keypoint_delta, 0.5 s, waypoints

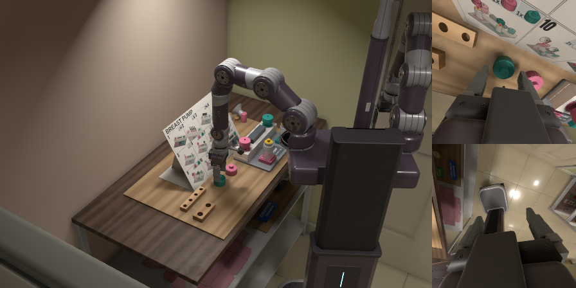R 693 1110 1683, 0 100 0, 100 0 -5, 94. L 14 1338 1648, 0 100 0, 31 0 95, 66. Base. Camera 2250, 0 58 81, 100 0 0

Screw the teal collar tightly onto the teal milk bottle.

R501500501499500499499501499 L500532500500500500500500500 B500500500
